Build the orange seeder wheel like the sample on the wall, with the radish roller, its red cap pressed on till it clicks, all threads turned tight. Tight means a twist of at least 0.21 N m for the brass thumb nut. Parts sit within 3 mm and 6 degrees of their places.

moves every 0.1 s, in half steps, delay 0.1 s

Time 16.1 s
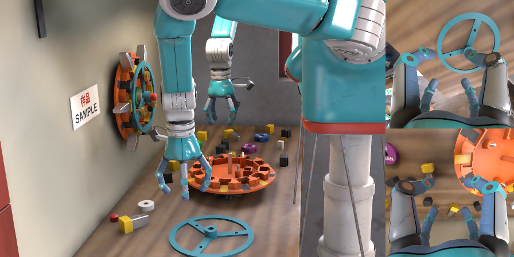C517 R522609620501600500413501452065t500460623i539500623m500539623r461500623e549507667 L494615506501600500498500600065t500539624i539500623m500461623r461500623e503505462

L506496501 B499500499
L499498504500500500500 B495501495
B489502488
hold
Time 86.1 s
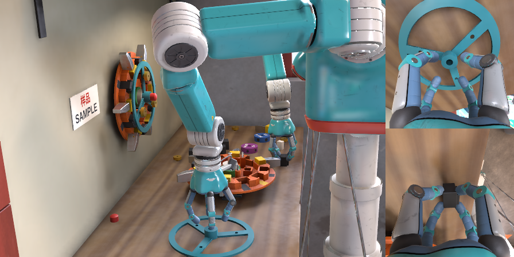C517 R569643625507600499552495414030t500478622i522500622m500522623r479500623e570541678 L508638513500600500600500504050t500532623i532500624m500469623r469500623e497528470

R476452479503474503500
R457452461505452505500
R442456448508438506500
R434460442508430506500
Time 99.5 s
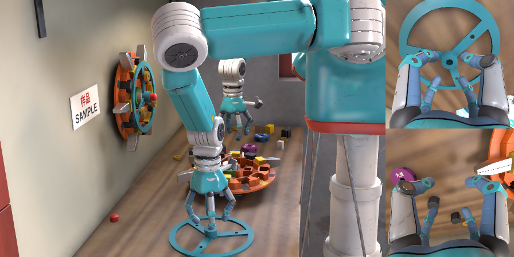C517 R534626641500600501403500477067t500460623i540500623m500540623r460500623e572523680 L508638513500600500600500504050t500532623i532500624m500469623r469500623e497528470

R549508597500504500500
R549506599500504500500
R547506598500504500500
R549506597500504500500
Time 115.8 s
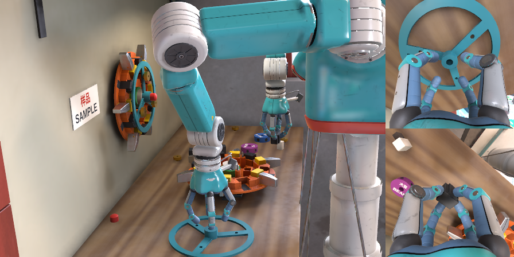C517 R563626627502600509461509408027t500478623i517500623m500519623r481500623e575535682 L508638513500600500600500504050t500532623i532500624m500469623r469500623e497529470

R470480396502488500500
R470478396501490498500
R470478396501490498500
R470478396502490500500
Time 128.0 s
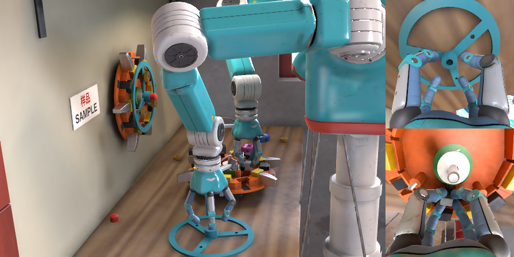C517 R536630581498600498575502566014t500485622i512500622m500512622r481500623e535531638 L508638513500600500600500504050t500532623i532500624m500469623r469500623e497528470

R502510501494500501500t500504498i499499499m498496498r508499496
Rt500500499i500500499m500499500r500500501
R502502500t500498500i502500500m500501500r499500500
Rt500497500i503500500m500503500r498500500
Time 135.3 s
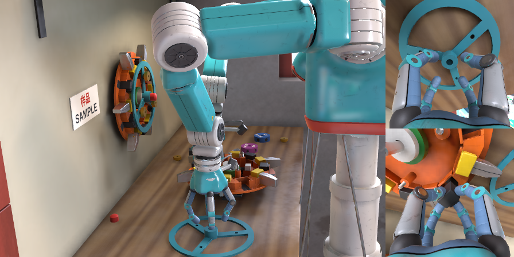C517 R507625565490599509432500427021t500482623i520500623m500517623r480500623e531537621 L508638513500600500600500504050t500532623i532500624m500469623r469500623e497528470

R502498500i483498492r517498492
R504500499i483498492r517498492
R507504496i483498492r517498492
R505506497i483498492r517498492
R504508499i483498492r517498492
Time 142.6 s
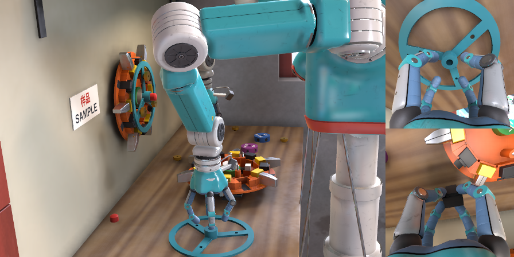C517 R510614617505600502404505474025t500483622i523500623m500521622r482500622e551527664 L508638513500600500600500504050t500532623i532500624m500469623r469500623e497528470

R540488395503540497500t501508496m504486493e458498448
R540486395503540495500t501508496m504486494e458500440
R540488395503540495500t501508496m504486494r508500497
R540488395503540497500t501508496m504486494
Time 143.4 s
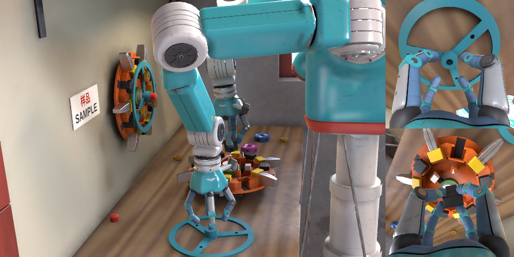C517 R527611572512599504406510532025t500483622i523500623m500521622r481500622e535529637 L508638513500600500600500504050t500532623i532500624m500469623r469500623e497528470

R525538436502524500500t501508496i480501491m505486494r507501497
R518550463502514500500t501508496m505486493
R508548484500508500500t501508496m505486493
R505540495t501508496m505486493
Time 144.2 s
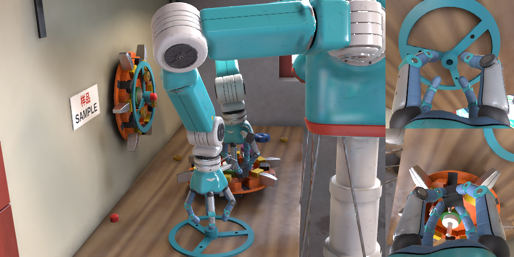C517 R531624559514599503413510547025t500483622i523500623m500521622r481500622e532540622 L508638513500600500600500504050t500532623i532500624m500469623r469500623e497529470

R502496501500502500500t501508496m506486493r506501497 L502500500
R504500501500516500500t501508496m506486493r506501497 L502512500
R507502502500528502500t501508496m506486493 L502526501t500495500i495500500m500505500r504500501
R507502502500526502500t501508496m506486494r506501498 L502532501i494500500m500506500
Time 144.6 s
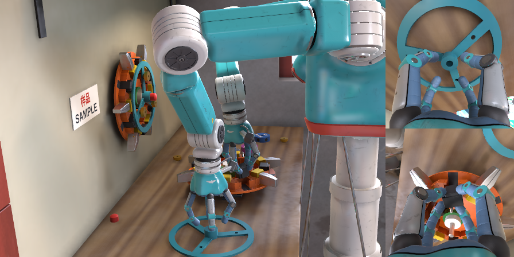C517 R532625559514599502417510554025t500483622i523500623m500521622r481500622e532540622 L508640513500600500600500504050t500532623i532500624m500469623r469500623e497530470

R507502502500518500500t501508496i480501490m506486494r506501498 L502528500t500494500i494500500m500506500r505500500
R504506501500510500500t501508496i480501490m506486494r506501498 L502516500t500494500i494500500m500506500r506500500
R502508500t501508496i480501490m506486494r506501498 Lt500495500i494500500m500506500r506500500
R498506499t501508496i480501490m506486494r506501498 Lt500494500i494500500m500506500r506500500
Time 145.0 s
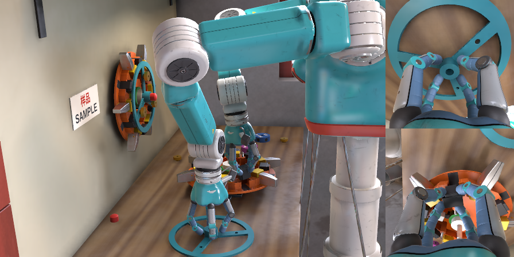C517 R532626560513599501423510564025t500483622i523500623m500521622r481500622e532541624 L508646514500600500600500504035t500524623i525500624m500476624r475500624e498535471

R493504498499500502500t501508496i480501490m506486494r506501498 Lt500495500i494500500m500506500r506500500
R502508500497500513500t501508496i480501490m506486494r506501498 Lt500499499i493500499m500501499r506500499
R513512501495500520500t501508496i480501490m506486494r506501498 Lt500497499i495500498m500505498r505500498
R511508501494500516500t501508496i480501490m506486494r506501498 Lt500492497i490500495m500512495r511500495
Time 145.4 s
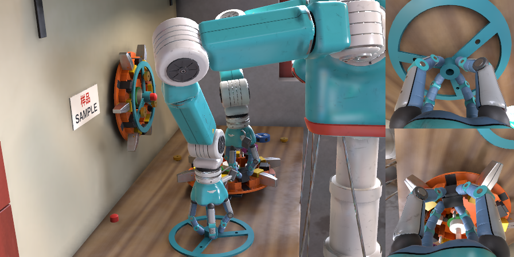C517 R532629560505600499423505563025t500483622i523500623m500521622r481500622e533542624 L508646514500600500600500504029t500521623i520500624m500479624r478500624e498535471

Rt501508496i480501490m506486494r506501498 Lt500488495i484500492m500517492r517500492
Rt501508496i480501490m506486494r506501498 Lt500487494i482500491m500518491r518500491
Rt501508496i480501490m506486494r506501498
Rt501508496i480501490m506486494r506501498 Li483500492m500517492
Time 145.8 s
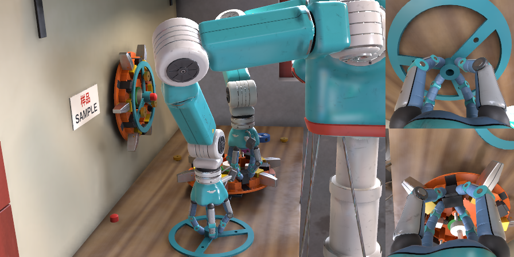C517 R533629560502600498423503564025t500483622i523500623m500521622r481500622e533542625 L508646514500600500600500504026t500520623i519500623m500480623r480500623e498535471

R504506499500500502500t501508496i480501490m506486494r506501498
R504512499499500504500t501506497i485501493m503489496r505501498e500502498
R504510501t500502499i495500498m502496499r502500499
R504506501t500499500i501500500m500501500r499500500
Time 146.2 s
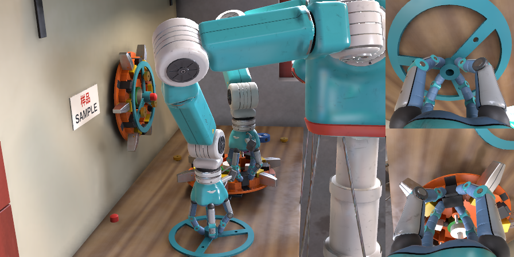C517 R533631560500600497423502564025t500483622i524500623m500522622r482500622e533543625 L508646514500600500600500504026t500520623i519500623m500480623r480500623e498535471

Rt500498500i501500500m500502500r496500501
Rt500496500i502500500m500503500r495500501
Rt500495500i503500500m500504500r493500502
R504500501t500493500i504500499m500506500r489500502
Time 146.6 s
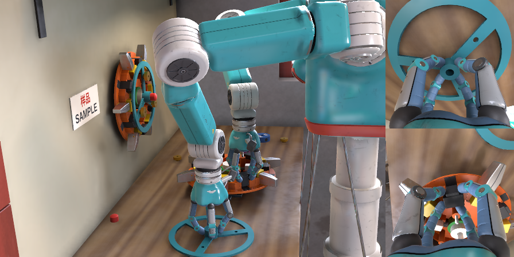C517 R533631560500600497423502564031t500480622i527500623m500525622r482500621e533543624 L508646514500600500600500504026t500520623i519500623m500480623r480500623e498535471

R504484501t500494501i503500500m500504501r487500503
R501462504i499500500m500500501r485500503 L502494500
R495432514500492502500m500499501r487500503 L502478500
R488414526500480502500t500498500i499500500m500500501r496500501 L502458501
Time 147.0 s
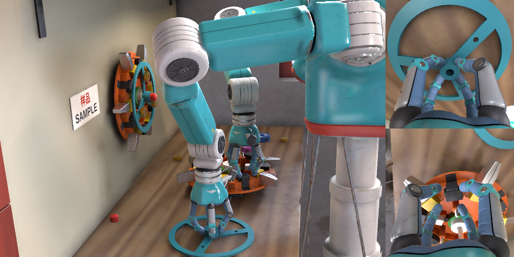C517 R533626560500600497422502563041t500473623i529500623m500528623r470500623e532541625 L508645513500600500600500504026t500520623i519500623m500480623r480500623e498535471

R472430552500460502500m500501500r502500500 L502430508500498500500
R456460579500440502500r504500499 L505408519500494500500e501428498
R447492593500428502500 L511402543500488500500e503430514
R445516596500424502500 L515412562500480500500e504444532
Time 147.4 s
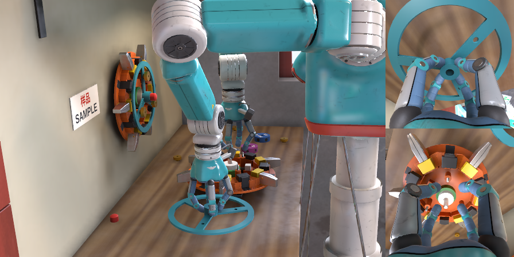C517 R525614573500600498406501533043t500472623i528500623m500529623r470500623e534528636 L508629517500600500600500508026t500520623i519500623m500480623r480500623e498524470

R447526595502424501500 L522432581500474500500e502464557
R445526596503424503500 L522450596500470500500
R446528598501424504500 L526470605500468498500
R448528597500424502500 L529484608500466498500
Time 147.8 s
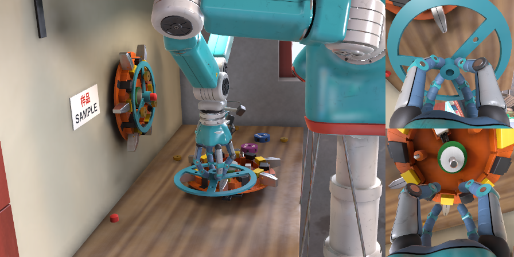C517 R513620594500600498403499478044t500472623i528500623m500529623r471500623e540527649 L512617535500600500596500527026t500520623i519500623m500480623r480500623e498515480

R447524595502422501500 L527490611500466500500
R447524595502422501500 L527490609500466500500e521518594
R447526595502424501500 L527490609500466500500e530512596
R445526596502424501500 L527490609500466500500e532520589
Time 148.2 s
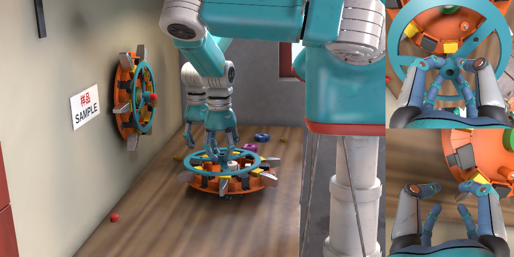C517 R501626616500600499430499429044t500472623i528500623m500529623r471500623e545531657 L518615559501600500586500551026t500520623i519500623m500480623r480500623e501519500

R447524595502422501500 L527490602500468500500
R447524593502422501500 L524494591500472502500
R452530588502428501500 L517510562500480502500
R456530579502436501500 L508518531
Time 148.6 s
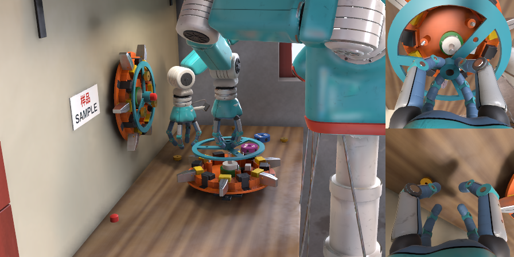C517 R490632636500600499478499402044t500472623i528500623m500529623r471500623e547538659 L523614580500600499572500569026t500520623i519500623m500480623r480500623e509524518

R471532550502458501500 L502516510502496500500
R487532522502480501500
R498518507
R500504502500498500500
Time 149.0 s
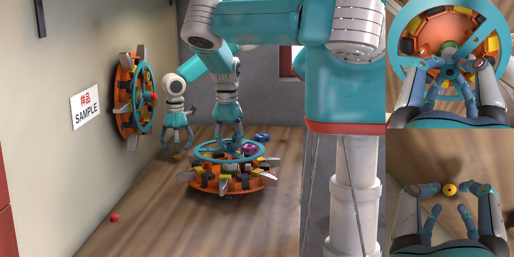C517 R485639646500600500504500400044t500472623i528500623m500529623r471500623e547548655 L524617582500600500570500571026t500520623i519500623m500480623r480500623e511527521

hold
hold
R501510498 L501498498500510502500
R503524497t500504500i496500500m500496500r504500500 L504500499502516501500
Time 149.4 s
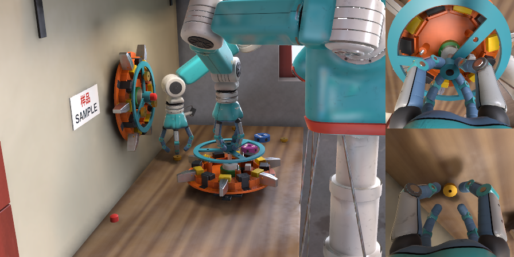C517 R484640646500600500504500400044t500472623i528500623m500529623r471500623e546550654 L524617582500600500572500569026t500520623i519500623m500480623r480500623e511527521

R505532497t500505500i495500500m500495500r505500500 L504502499502512501500
R501528498i495500500m500495500r505500500 L504502499
R501516498t500505500i495500500m500495500r505500500 L502504500
Rt500505500i495500500m500495500r505500500 L502508500
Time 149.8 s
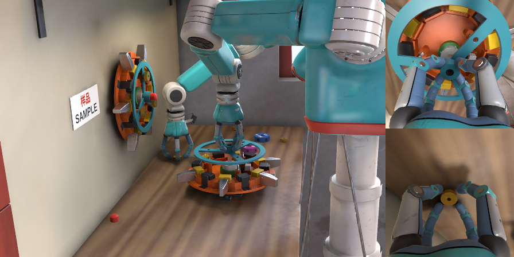C517 R485647645500600500504500400033t500477623i523500623m500524623r476500623e546555651 L524618582499600501576500565026t500520623i519500623m500480623r480500623e511528521

Rt500505500i495500500m500495500r505500500 L502514500
Rt500505500i495500500m500495500r505500500 L502518500
Rt500505500i495500500m500495500r505500500 L502512500
Rt500499500i495500500m500497500r505500500
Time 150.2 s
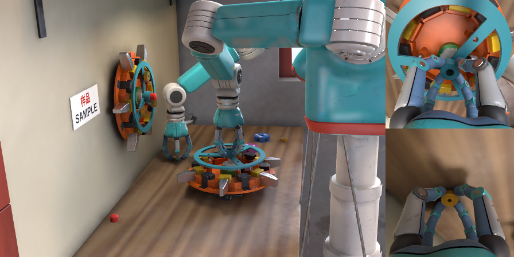C517 R485647645500600500504500400024t500482623i518500623m500519624r480500623e546555651 L524622582499600501576500565026t500520623i519500623m500480623r480500623e511530522

Rt500502499i498500499m500497499r502500499
Rt500506497i492500496m500491496r508500496
Rt500511495i486500493m500485493r514500493
Rt500512494i483500491m500482491r517500491 L502504500
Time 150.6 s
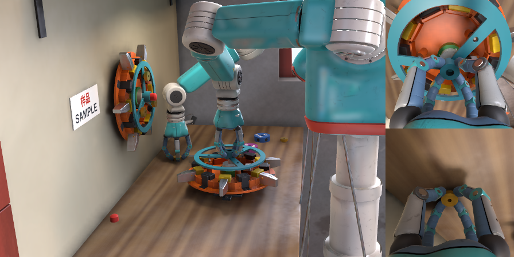C517 R485647645500600500504500400022t500483623i517500623m500518624r482500623e546555651 L524622582499600501576500565026t500520623i519500623m500480623r480500623e511531522

L502514500
L502518500
Ri485500492 L502516500
L501510498
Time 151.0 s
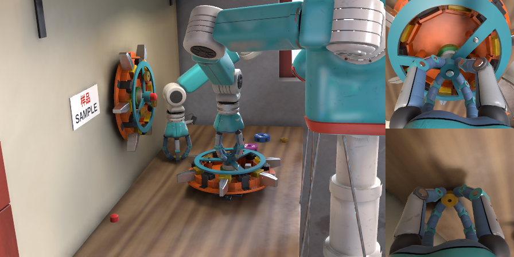C517 R485647645500600500504500400021t500484623i516500623m500518623r482500623e546555651 L524625582499600501576500565026t500520623i519500623m500480623r480500623e512533522

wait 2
L502498500t500494497i491500496m500508497r509500497
Lt500501500i499500500m500501500r501500500
Lt500501500i501500500m500499500r499500500
Lt500502500i503500500m500497500r497500500
L502498500t500503500i503500500m500496500r497500500
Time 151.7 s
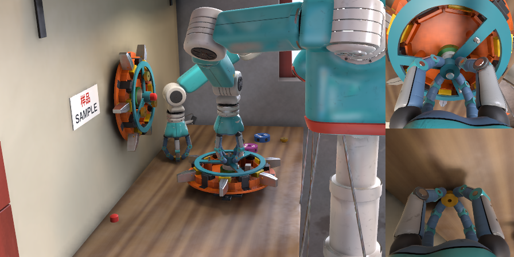C517 R485647645500600500504500400021t500484623i516500623m500518623r482500623e546555651 L524626582499600501576500565029t500522623i521500624m500479623r478500624e512534522

Lt500505500i506500500m500495500r495500500
hold
Li503500500
hold
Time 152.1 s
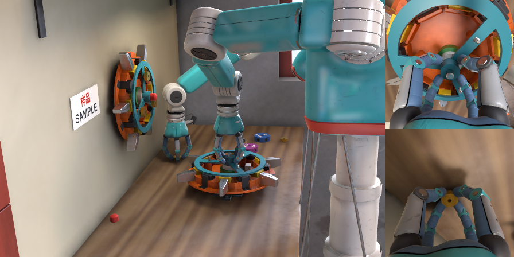C517 R485647645500600500504500400021t500484623i516500623m500518623r482500623e546555651 L524626582499600501576500565039t500527623i527500624m500474623r473500624e512534522

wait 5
R502486500 L502488500
R502470500500498502500 L502470500
R508456484500484502500e500456527 L490454492
R522450455500458500500e496450526 L469446481501502504500
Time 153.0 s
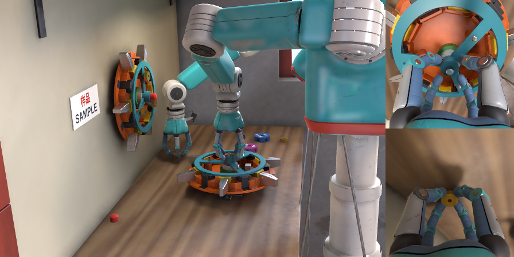C517 R485643645499600500506500400021t500484623i516500623m500518623r482500623e546553653 L524623582499600501576500565040t500527623i527500624m500473623r473500624e511532522

R531450433500438498500e501450520 L444462466501502506500
R536454421500428498500e499456511 L423494455500504508500
R538458419500426500500e495462503 L413522449500506508500
R538460419500424500500e491466496 L409528448502506510500
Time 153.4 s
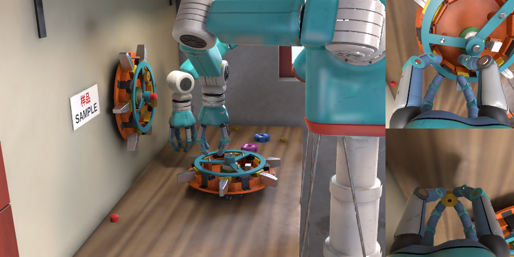C517 R491633630500600500550500414021t500484623i516500623m500518623r482500623e546542657 L510618574495600502577503563040t500527623i527500624m500473623r473500624e506526514

R538458419500424498500 L408526446502504510500
R537458417498424499500 L408526446500504510500
R537458417498424500500 L409526448500504510500
R537458417500424500500 L409526448500506510500
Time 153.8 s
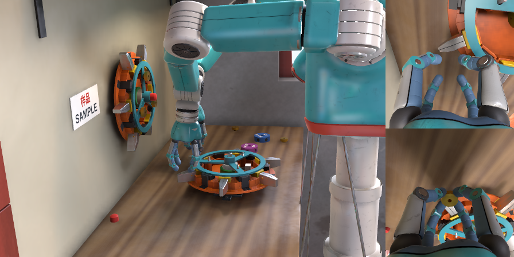C517 R499625613500600500589500455021t500484623i516500623m500518623r482500623e544535656 L490624563488599503579508561040t500527623i527500624m500473623r473500624e502529504

R537458417500424500500e480472470 L411526448500506510500
R538458419500424498500e479472466 L411524448501504512500
R535470423500430498500e479482464 L409524448501504512500
R531490433500438500500e480498462 L411526448500506510500e498532474
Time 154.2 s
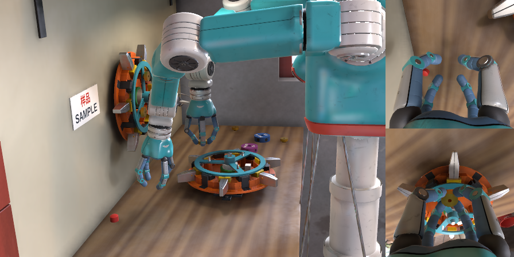C517 R507616593500600500599500517021t500484623i516500623m500518623r482500623e539528648 L467631550480598504581514557040t500527623i527500624m500473623r473500624e499536494

R523510451500454500500 L413524449502506510500e499532480
R513526476498478500500 L416522453502504510500
R507528494498494500500 L435522461500502508500
R502512500t500511495i485499492m499482490r516499492 L457518476499502506500
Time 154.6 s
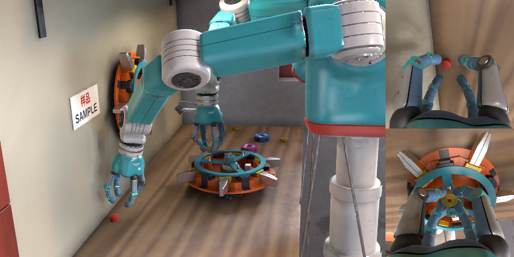C517 R510620586500600500593500537021t500484623i516500623m500518623r482500623e537530644 L451636541475597506582518555040t500527623i527500624m500473623r473500624e499542491

L479512489
hold
L502498500
hold
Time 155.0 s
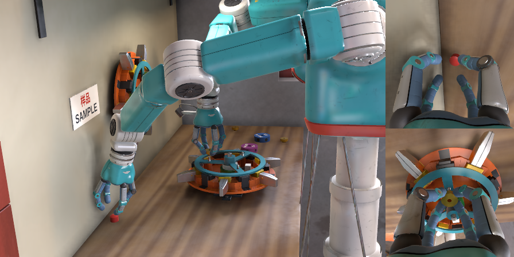C517 R510621586500600499593500537020t500483623i516500623m500517623r482500623e537532643 L446639539473596506582519554040t500527623i527500624m500473623r473500624e500547491

hold
R500498500502500500500
R498500499
R498502499
R500504500
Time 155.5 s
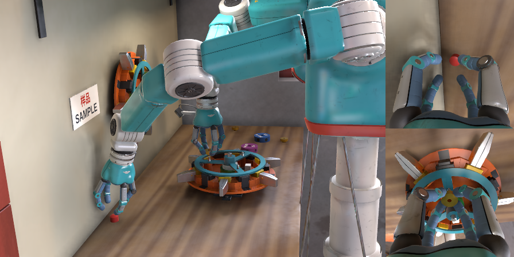C517 R510622586500600500593500537020t500483623i516500623m500517623r482500623e537532643 L446639539473596506582520554040t500527623i527500624m500473623r473500624e500547491

R502504500i485499492m499483491r516499492
R502506500i485499492m499483491r516499492
R502506500i485499492m499483491r516499492
R502506500i485499492m499483491r516499492
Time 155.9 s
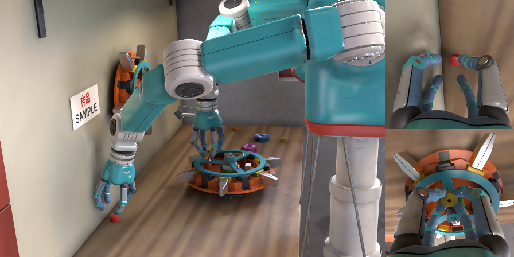C517 R509623587500600500593500537020t500483623i516500623m500517623r482500623e537533642 L446639539473596506582520554040t500527623i527500624m500473623r473500624e500547491

Ri485499492m499483491r516499492
Ri485498492m499483491r516498492
Ri485498492m499483491r516498492
Ri485498492m499483491r516498492
Ri485498492m499483491r516498492
R502500500i485498492m499483491r516498492
R502504500500508500500i485498492m499483491r516498492
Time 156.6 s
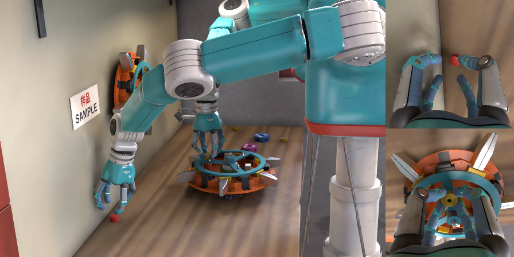C517 R509624586500600500593500537020t500483623i516500623m500517623r482500623e537534642 L446639539473596506582520554040t500527623i527500624m500473623r473500624e500547491

R502504500500548500500i485498492m499483491r516498492
R502500500500592500500i485498492m499483491r516498492e500504500
R502500500500614500500i485498492m499483491r516498492
R502500500500618500500i485498492m499483491r516498492
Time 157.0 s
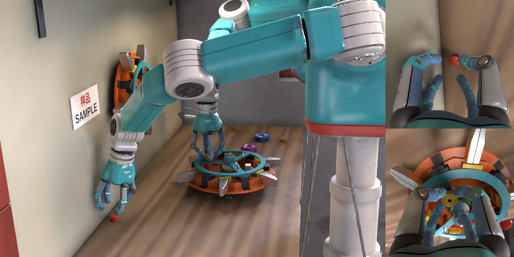C517 R509625586500600500600500493020t500483623i516500623m500517623r482500623e537535642 L447639539473596506582520554040t500527623i527500624m500473623r473500624e500547491

R502500500500620500500i485498492m499483491r516498493
R502500500500620500500i485498492m499483491r516498493e503508503
R501500498500620500500i484498492m499483491r516498493
R501500498500618500500i485498492m499483491r516498492
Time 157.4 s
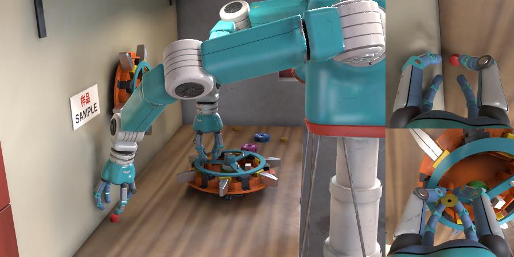C517 R510625587500600500567500426020t500484623i516500623m500517623r482500623e538537643 L446639539473596506582520554040t500527623i527500624m500473623r473500624e500547491

R501500498500618500500i484498492m499483491r515498492e503510503
R501500498500618500500i484498492m499483491r515498492
R501500498500618500500i484498492m499483491r515498492
R501500496498618500500i484498492m499483492r515498493e502514501
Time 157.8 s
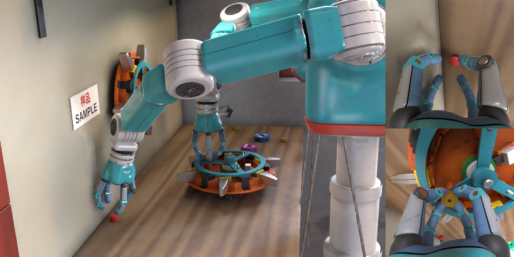C517 R510625586500600500485500401020t500483623i516500623m500517623r482500623e538539644 L447639539473596506582520554040t500527623i527500624m500473623r473500624e500547491

R499498496498618500500i485498492m499483492r515498493
R499498496500618500500i485498492m499483491r516498492
R499500496500618500500i485498492m499483491r516498492e502514500
R500500498500618500500i485498492m499483491r516498492
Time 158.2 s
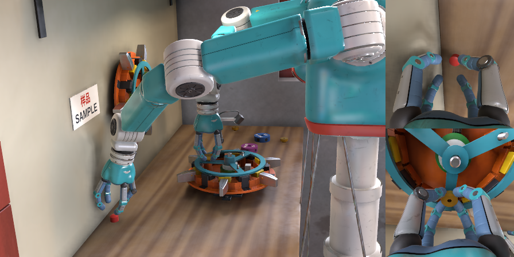C517 R510625586500600500415500448020t500483623i516500623m500517623r482500623e539542645 L447639539473596506582520554040t500527623i527500624m500473623r473500624e500547491

R500498498498618500500i485498492m499484491r516498492
R500500498498618500500i485498492m499484491r516497492
R500500498500618500500i485497493m499484492r516497493e504516501
R500498498500618500500i485497493m499484492r516497493
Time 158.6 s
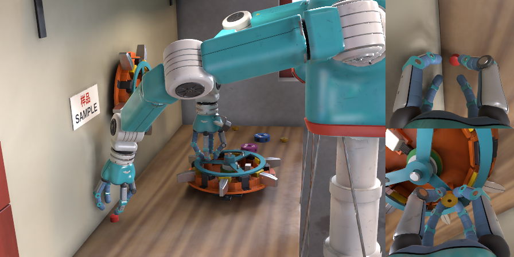C517 R510625586500600500405500532020t500483623i516500622m500517623r482500623e540545646 L446639539473596506582520554040t500527623i527500624m500473623r473500624e500547491

R500498498500618500500i485497493m499483492r516497493
R500500498500618500500i485497493m499483492r516497492e507518504
R500500498500618500500i485497493m499483492r517497492
R500500498500612502500t500509496i489498494m499487494r513498494
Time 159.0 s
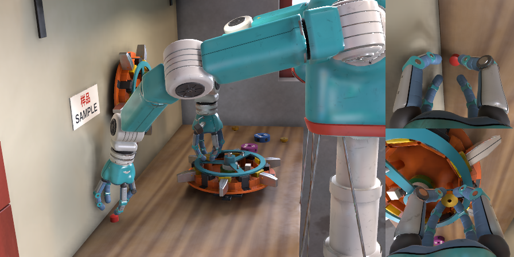C517 R510625586501600500464500593020t500484623i516500623m500518623r482500623e541549646 L446639539473596506582520554040t500527623i527500624m500473623r473500624e500547491

R500500498500574502500t500503499i496499498m500495498r504499498
R500498498500524500500t500499500i501500500m500501500r499500500
R501498498500462500500t500498500i502500500m500502500r498500500e496488499
R501496498500414500500t500496500i503500500m500503500r497500500
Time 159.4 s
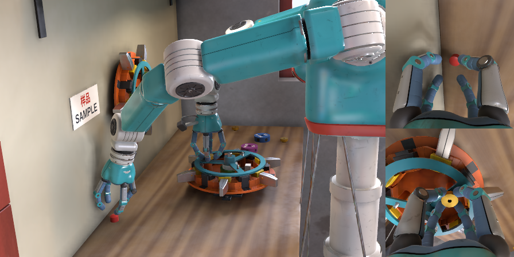C517 R509625586501600500517499599023t500483623i517500623m500519623r481500623e542552647 L447639539473596506582520554040t500527623i527500624m500473623r473500624e500547491

R502494500500392500500t500496500i504500500m500503500r496500500
R502492500498386500500m500502499
R502494501498386500500t500498500e494478499
R502496501500386502500i502500500
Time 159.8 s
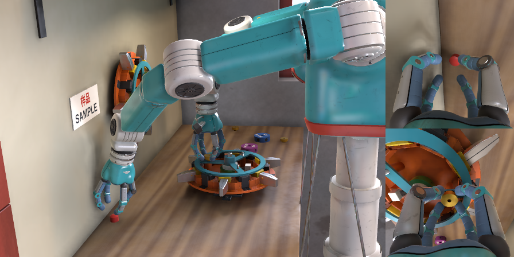C517 R510625586501600500438500579031t500479623i521500623m500523623r477500623e541547646 L446639539473596506582520554040t500527623i527500624m500473623r473500624e500547491

R502498500500386502500t500499500r501500500
R502498500500388500500t500499500r501500500
R502498500500388500500
R502496500500386500500m500500501e495482495
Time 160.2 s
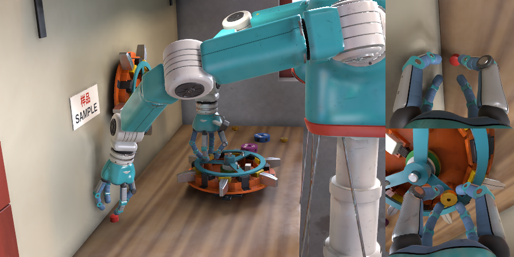C517 R510625586500600500401500517032t500477623i523500623m500523623r477500623e540545646 L446639539473596506582520554040t500527623i527500624m500473623r473500624e500547491

R502496500500386500500
R502498500500388502500
R502498500500388502500
R502496500500386500500e494484493
